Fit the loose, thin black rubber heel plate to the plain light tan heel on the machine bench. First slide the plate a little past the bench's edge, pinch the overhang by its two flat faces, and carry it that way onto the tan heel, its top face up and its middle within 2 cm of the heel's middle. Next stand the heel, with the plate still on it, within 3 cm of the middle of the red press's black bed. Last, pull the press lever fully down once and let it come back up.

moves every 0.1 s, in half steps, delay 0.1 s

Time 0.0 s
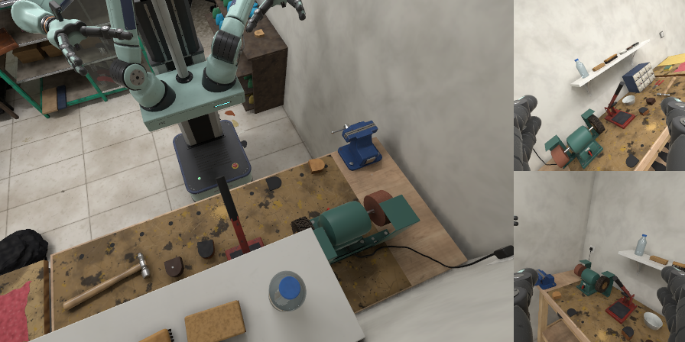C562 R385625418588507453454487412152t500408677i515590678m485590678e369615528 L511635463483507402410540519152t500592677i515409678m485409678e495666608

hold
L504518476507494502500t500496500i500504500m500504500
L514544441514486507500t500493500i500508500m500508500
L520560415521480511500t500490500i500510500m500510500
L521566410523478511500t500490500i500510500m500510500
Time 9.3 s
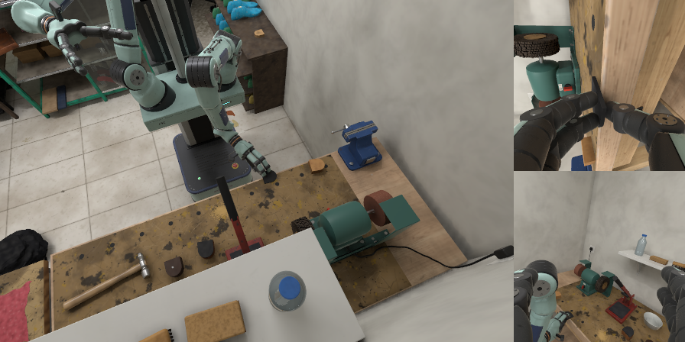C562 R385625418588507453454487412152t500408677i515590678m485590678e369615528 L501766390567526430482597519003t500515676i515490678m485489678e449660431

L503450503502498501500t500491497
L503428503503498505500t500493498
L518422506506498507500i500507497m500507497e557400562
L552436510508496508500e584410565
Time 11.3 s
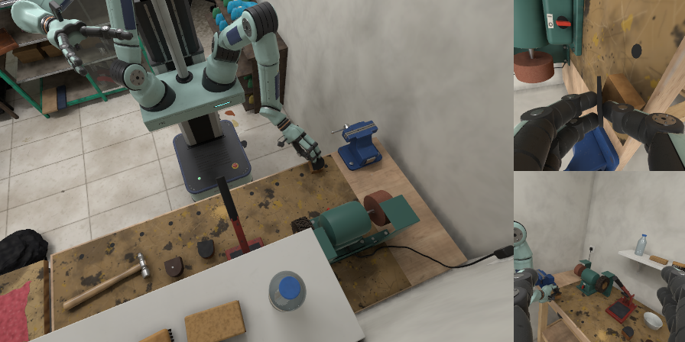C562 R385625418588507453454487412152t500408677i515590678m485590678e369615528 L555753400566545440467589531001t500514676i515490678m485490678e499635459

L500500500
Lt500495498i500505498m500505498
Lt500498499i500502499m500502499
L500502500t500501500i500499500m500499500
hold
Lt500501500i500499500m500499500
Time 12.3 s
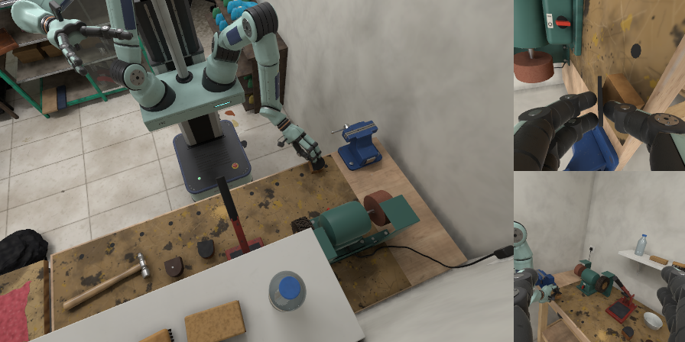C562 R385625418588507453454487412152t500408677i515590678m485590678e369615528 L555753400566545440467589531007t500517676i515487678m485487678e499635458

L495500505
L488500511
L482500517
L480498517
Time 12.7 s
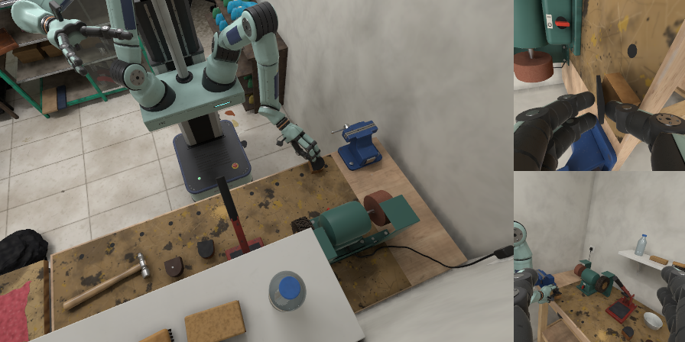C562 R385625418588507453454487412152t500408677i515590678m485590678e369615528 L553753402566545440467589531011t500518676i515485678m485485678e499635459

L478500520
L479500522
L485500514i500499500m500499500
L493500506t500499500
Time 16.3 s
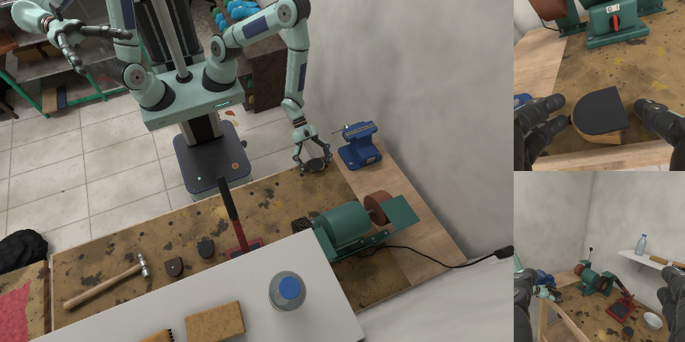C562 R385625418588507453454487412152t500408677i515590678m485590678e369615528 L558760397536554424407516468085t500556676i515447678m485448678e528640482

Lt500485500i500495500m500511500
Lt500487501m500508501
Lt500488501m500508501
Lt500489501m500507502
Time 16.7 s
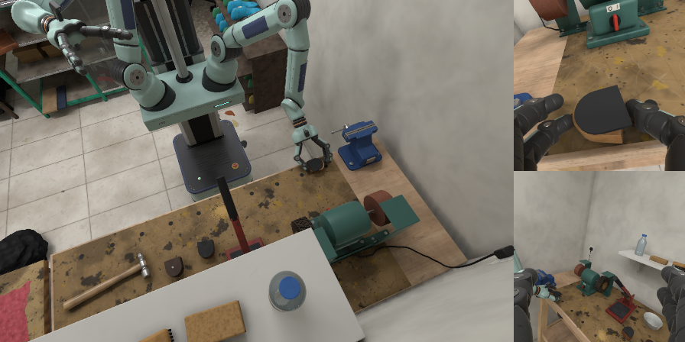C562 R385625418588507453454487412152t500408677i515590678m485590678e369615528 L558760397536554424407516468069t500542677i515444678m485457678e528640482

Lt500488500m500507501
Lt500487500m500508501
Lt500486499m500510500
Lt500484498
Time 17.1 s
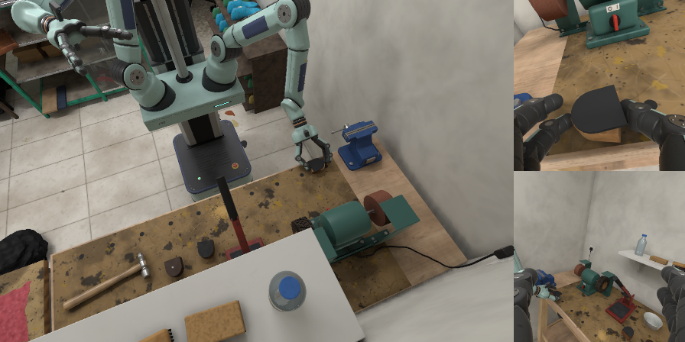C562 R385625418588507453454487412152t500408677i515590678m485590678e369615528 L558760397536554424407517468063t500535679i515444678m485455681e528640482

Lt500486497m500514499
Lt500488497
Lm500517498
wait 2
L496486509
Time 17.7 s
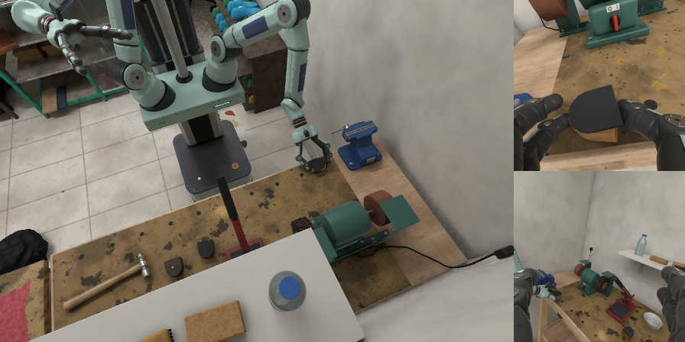C562 R385625418588507453454487412152t500408677i515590678m485590678e369615528 L558760397536554424407517468061t500532679i515444678m485452681e528640482

L489466521
L467454516
L439460495498498500500
L421474466500496500500
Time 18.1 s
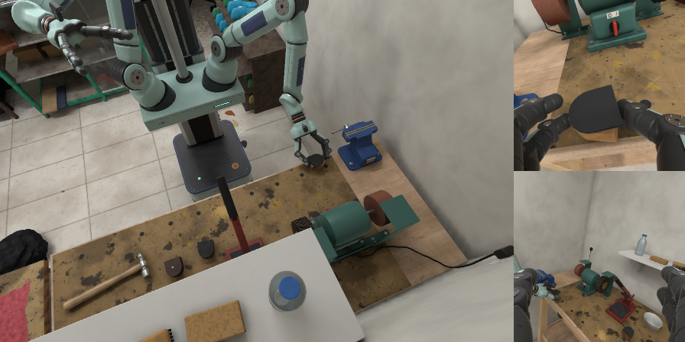C562 R385625418588507453454487412152t500408677i515590678m485590678e368615528 L555755400536554424407516468061t500532679i515444678m485452681e525635486

L416486443
L415492433500498498500
L416494428
L418496426500496500500
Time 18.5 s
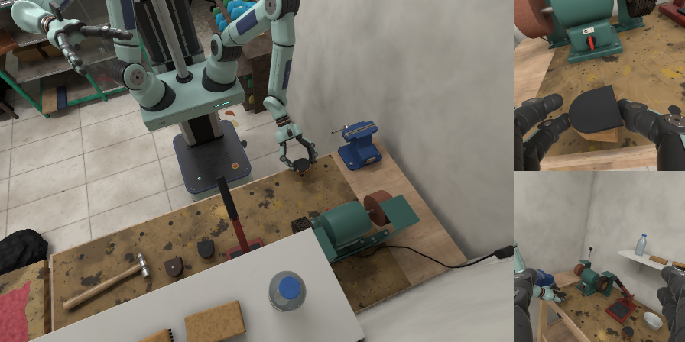C562 R385625418588507453454487412152t500408677i515590678m485590678e369615528 L537751390538554424408516466061t500532679i515444678m485452681e516632477

L421496423
L424494420500498500500e437508437
L430494417500498500500
L435494413500496500500
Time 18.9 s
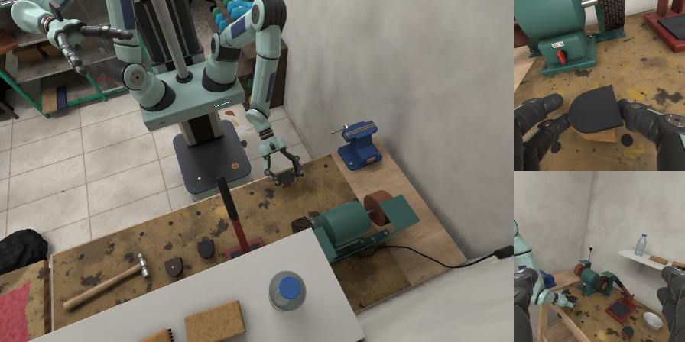C562 R385625418588507453454487412152t500408677i515590678m485590678e369615528 L520750373539554425408516464061t500532679i515444678m485452681e504633464

L438494410
L442494407500498498500
L446496406500498498500
L448496406500498500500
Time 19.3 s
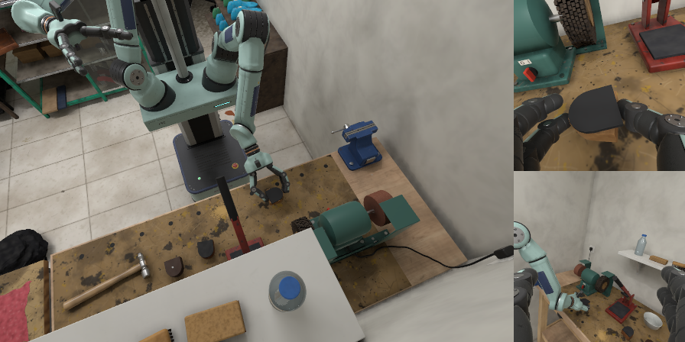C562 R385625418588507453454487412152t500408677i515590678m485590678e369615528 L507749354541554426409517462061t500532679i515444678m485452681e491637452

L449494403500498500500
L452494405500498500500
L454496408500498500500
L461498411498498500500
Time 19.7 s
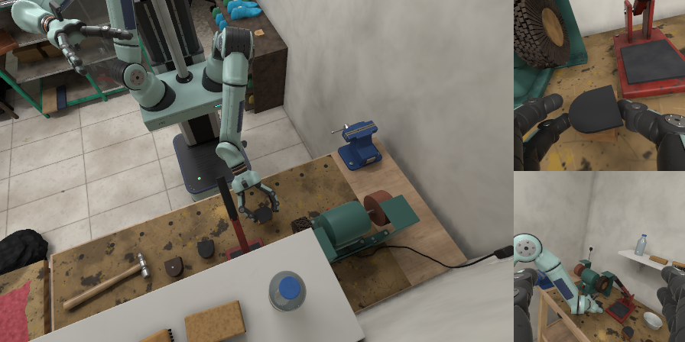C562 R385625418588507453454487412152t500408677i515590678m485590678e369615528 L496748333542554427410517460061t500532679i515444678m485452681e478644441

L468500413498498500500
L477502417
L480502419500498498500
L484502421
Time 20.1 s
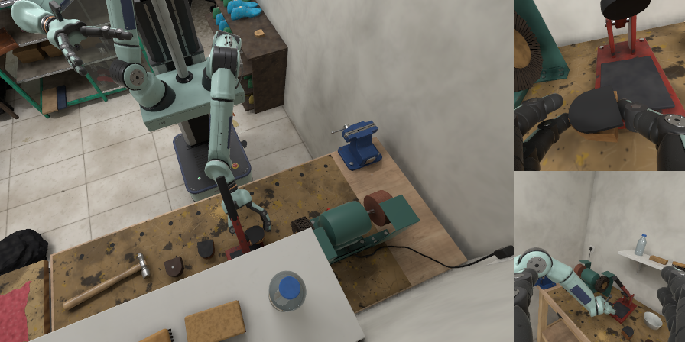C562 R385625418588507453454487412152t500408677i515590678m485590678e369615528 L489749314543554428410516458061t500532679i515444678m485452681e468655433

L487502423
L492504428498498500500
L492506436
L495506446
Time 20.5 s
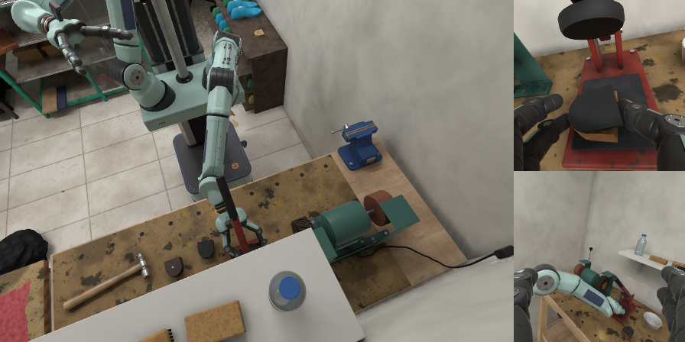C562 R385625418588507453454487412152t500408677i515590678m485590678e369615528 L485749297545554429411516457061t500532679i515444678m485452681e465671425

L498512466
L502518485
L505512497
L504504499500500498500
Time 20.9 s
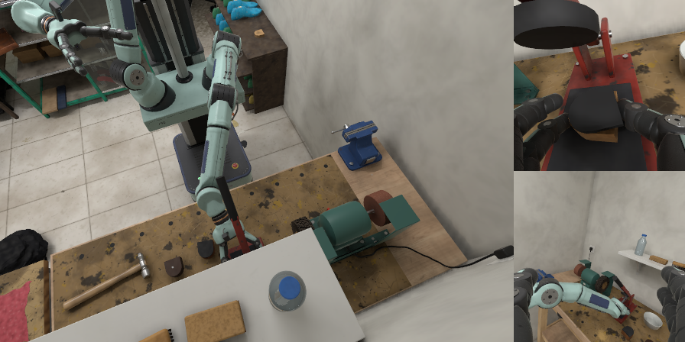C562 R385625418588507453454487412152t500408677i515590678m485590678e369615528 L483752290545554429411516457061t500532679i515444678m485452681e463684422

hold
hold
L502500501t500492498m500513499
L502498500t500497499m500504500
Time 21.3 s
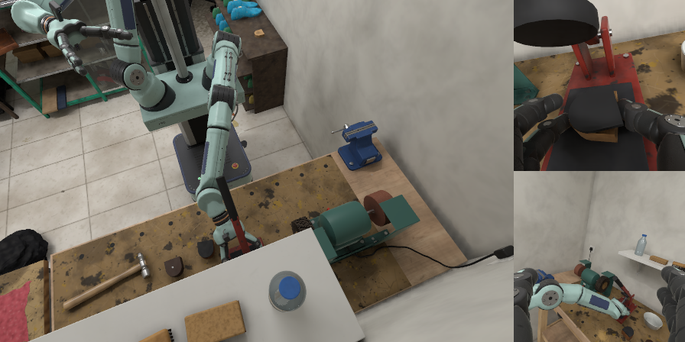C562 R385625418588507453454487412152t500408677i515590678m485590678e369615528 L484753289545554429411517457061t500532679i515444678m485452681e463685422

Lt500501500m500499500
Li500499500
Lt500501500i500498500m500499500
Lt500501500
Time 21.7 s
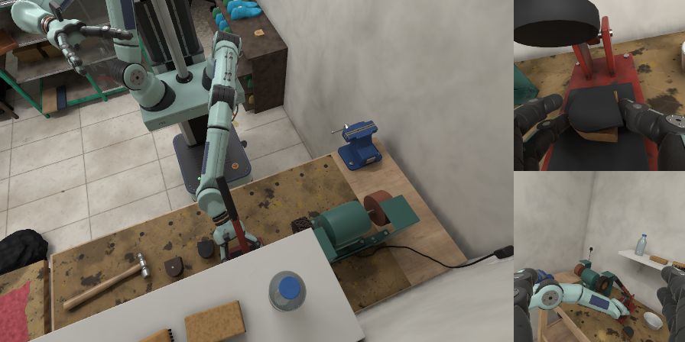C562 R385625418588507453454487412152t500408677i515590678m485590678e369615528 L484753289545554429411517457064t500534679i515444678m485451682e463685422

Lt500503500i500496500m500497500
L499498504t500507499i500493500m500495499
L489490523t500510498i500491500m500493498
L478480543t500514498i500489500m500492497
L469472557t500514499i500493500m500495498
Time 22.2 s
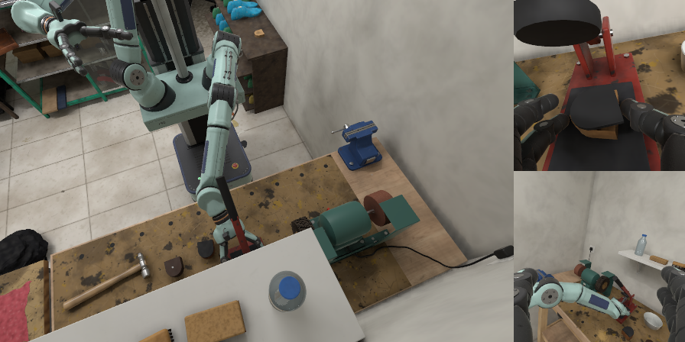C562 R385625417588507453454487412152t500408677i515590678m485590678e369615528 L483752291545554429411517457077t500541678i515436678m485446681e463681423

L462468561i500497500m500498498
L450456562i500501500m500501499
L438448559i500502500m500503500
L456462538i500503500m500503500
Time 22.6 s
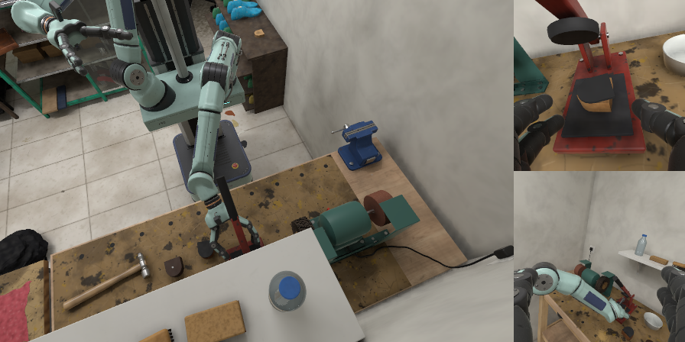C562 R385625417588507453454487412152t500408677i515590678m485590678e368615528 L475745304545553428411516457095t500554677i515430678m485442678e459662429

L483486515i500503500m500503500
Li500503500m500503500
Li500503500m500503500
Li500503500
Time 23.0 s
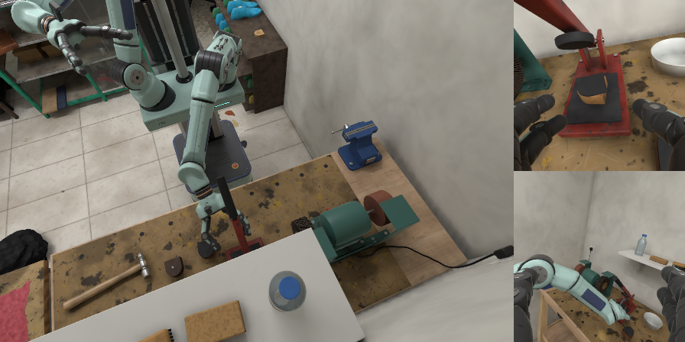C562 R385625417588507453454487412152t500408677i515590678m485590678e368615528 L469740309545553428411517457092t500554677i515433678m485445678e457656432

Li500503500
Lt500499499i500503500
Li500503500
L488490509m500503500
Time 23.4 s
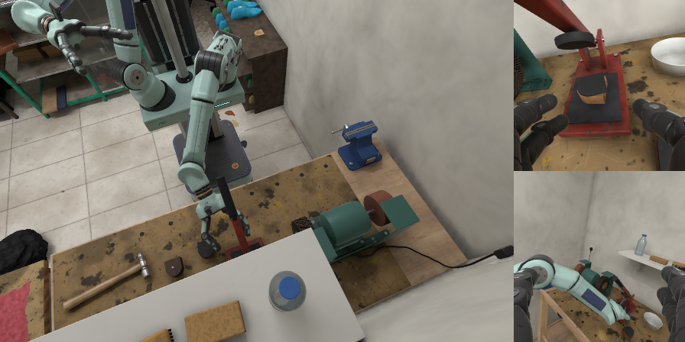C562 R385625418588507453454487412152t500408677i515590678m485590678e369615528 L469740309545554429411517457090t500554677i515437678m485447678e457656432

L461466532t500497500i500505500m500506500
L438442550t500493500i500508500m500509500
L434428556502502500500t500490500i500510500m500511500
L441422552506504499500t500489500i500511500m500511500
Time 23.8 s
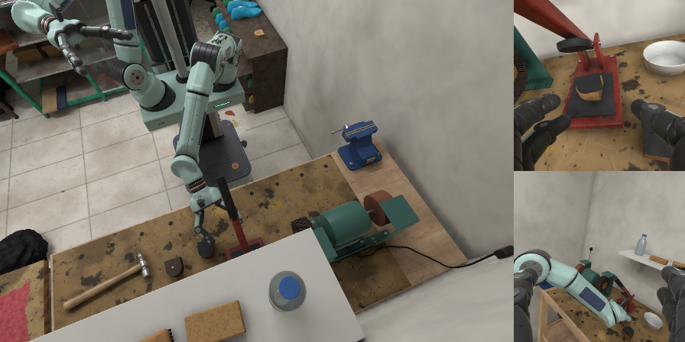C562 R385625418588507453454487412152t500408677i515590678m485590678e368615528 L462733315545553428411517457081t500551676i515442678m485452678e454649436

L453412543510506500500t500489500i500512500m500512500
L463402534512510499500t500489500i500512500m500512500
L475394525516512498500t500489500i500512500m500512500
L485390516518516498500t500489500i500511500m500511500
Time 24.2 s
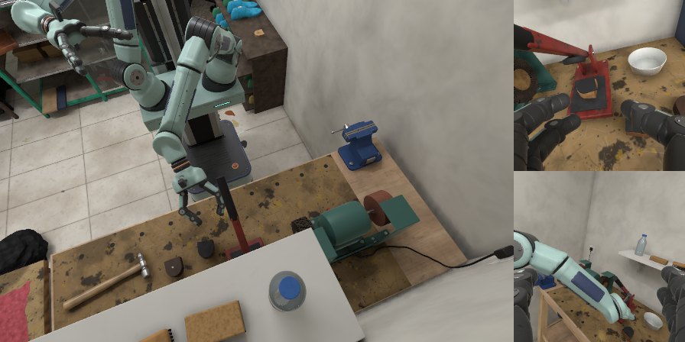C562 R385625418588507453454487412152t500408677i515590678m485590678e368615528 L451715324541557429409520463054t500537676i515456678m485466678e454635446

L494386508518518498500t500488500i500511500m500511500
L499386504520518497500t500488500i500512500m500511500
L501386504520518497500t500489500i500512500m500506500
L501388504518518498500t500496500i500512500m500506500
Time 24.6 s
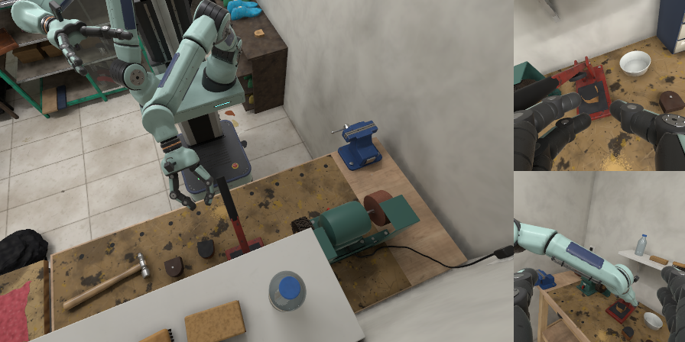C562 R385625418588507453454487412152t500408677i515590678m485590678e368615528 L449691327534565432406526478026t500523676i515469678m485480678e462629453

L503390503518518498500t500497500i500512500
L510402500518518498500t500497499i500501499m500503499
L539436492517516496500t500500501i500501500m500501500
L564474484516514496500t500499500i500502500
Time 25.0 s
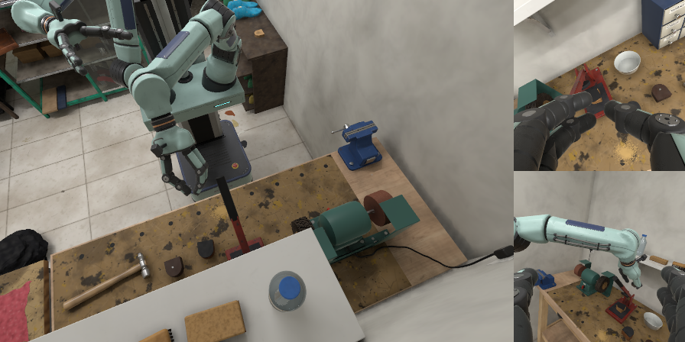C562 R385625418588507453454487412152t500408677i515590678m485590678e369615528 L449668328527573438405530494010t500517676i515482678m485485678e465629452

L578512481510508498500t500498499i500502500m500502499
L576538481506504499500t500499500i500501500m500500499
L574546482504504499500i500502500
L564540482t500499500i500501500m500501500
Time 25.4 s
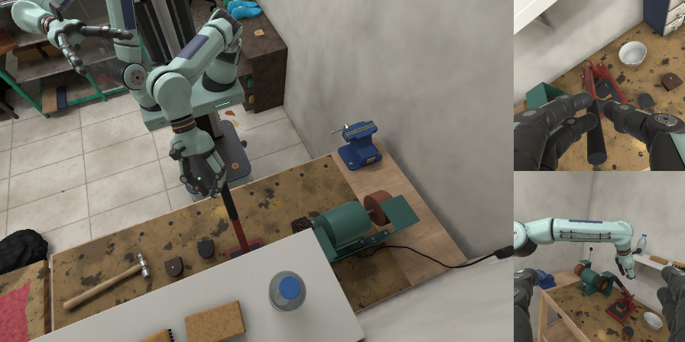C562 R385625418588507453454487412152t500408677i515590678m485590678e369615528 L464669324524578442405532504008t500515676i515482678m485487677e471635448

L537524491500502500500t500495498i500504499m500504499
L510508498t500501500i500502500m500500501
Lm500498501
Lt500503501
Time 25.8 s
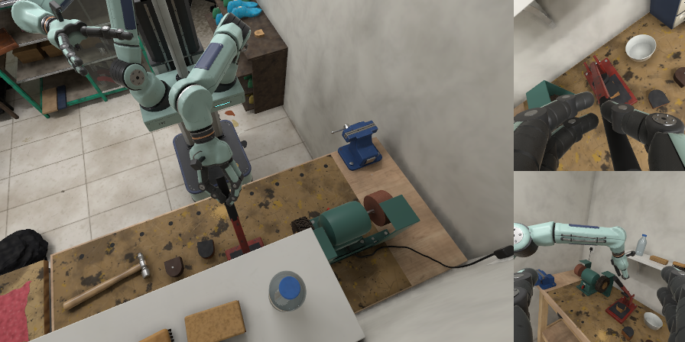C562 R385625418588507453454487412152t500408677i515590678m485590678e369615528 L473675322523579443405532506004t500513675i515485677m485488677e476637447

L499506504t500498500i500501500m500502500
L494522518t500496500i500505500m500505500
L487536532t500496500
L484550541498500499500t500496500i500505500m500505500
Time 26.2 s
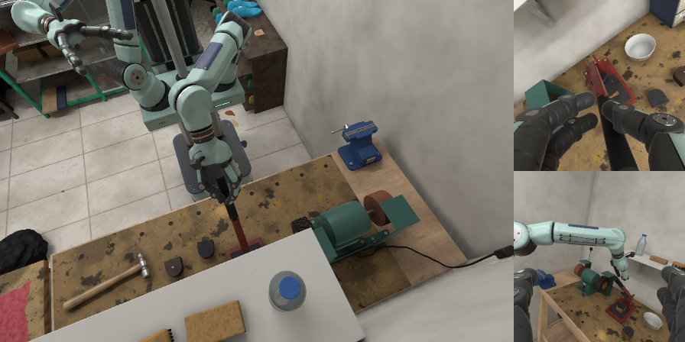C562 R385625417588507453454487412152t500408677i515590678m485590678e368615528 L472677324523579443405532506004t500514676i515486678m485488678e478635449

L483560546496500499500t500496500i500505500m500501499
L481574548496500499500t500496498i500503498m500506497
L481582548493500498500t500489494i500508496m500512495
L481592548493500498500t500482490i500513493m500518492
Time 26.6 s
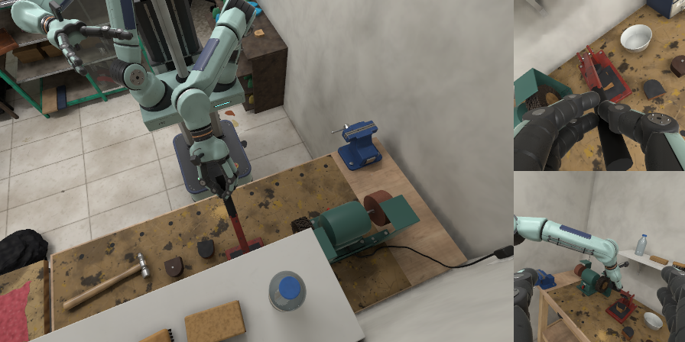C562 R385625418588507453454487412152t500408677i515590678m485590678e368615528 L469689333524576440406533505000t500509676i515492678m485489678e482628458

L480596544493500498500t500484491i500513494m500518492
L479600538493500498500t500486492i500513494m500517492
L482604533494500500500
L484606529494500500500
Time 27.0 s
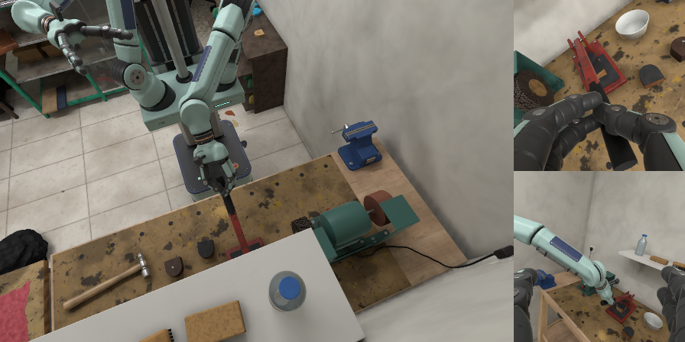C562 R385625418588507453454487412152t500408677i515590678m485590678e368615528 L466709342526572436407536502000t500503673i515494676m485493677e480624462

L487608522493500498500
L489592513495500497500t500488494i500511495m500514494
L491564506496500499500t500491496i500509497m500511495
L494540501t500497499i500505499m500507497
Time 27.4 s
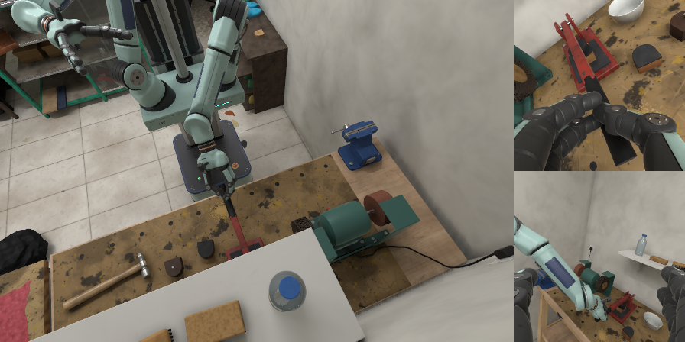C562 R385625418588507453454487412152t500408677i515590678m485590678e369615528 L464730347528568432408538501000t500503673i515494676m485493677e476628456

L494532501t500502501i500500501m500503499
L496526499498500500500t500503501m500502499
L498524499m500503499
L497518497t500501501m500504499
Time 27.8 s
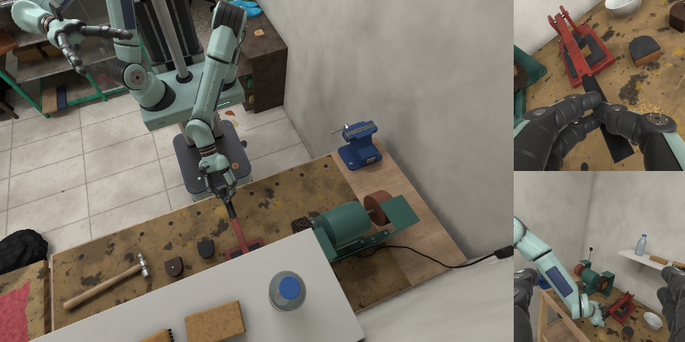C562 R385625418588507453454487412152t500408677i515590678m485590678e369615528 L463737348528567431408538500000t500505674i515493677m485492678e475630453

L499512496500500500500
L499512496
hold
hold
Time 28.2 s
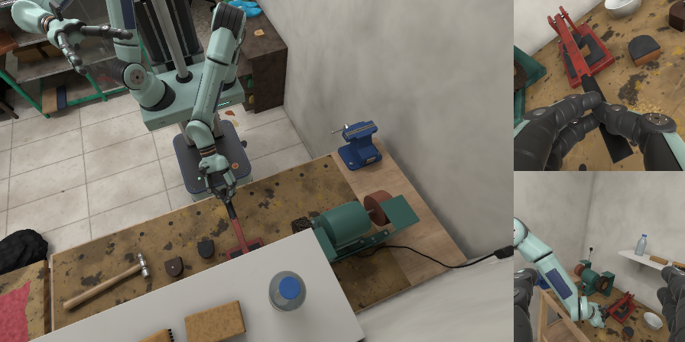C562 R385625418588507453454487412152t500408677i515590678m485590678e368615528 L463738348528566430408539500000t500504674i515493677m485491678e474631452

L500484494504500501500t500503501i500501499m500504498
L502442491507500502500t500507502i500497500m500500499
L505406486507500502500t500509503i500494501m500496500
L506394482507500504500t500509502i500493501m500495500
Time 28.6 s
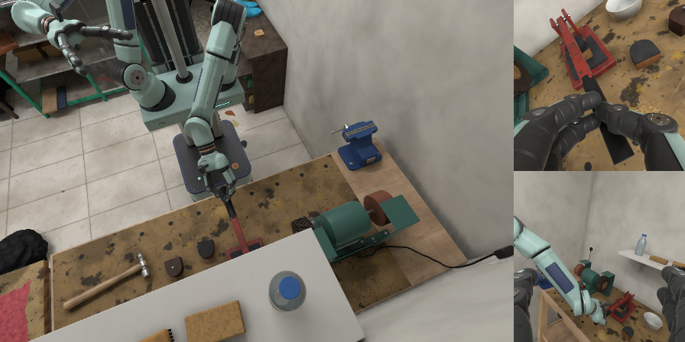C562 R385625417588507453454487412152t500408677i515590678m485590678e369615528 L463730347527568432407538501000t500508675i515492677m485491677e474628455

L510396475507500504500t500507502m500495501
L513400468507500502500t500505501m500497500
L514402464509500502500t500504501
L515402459509500502500
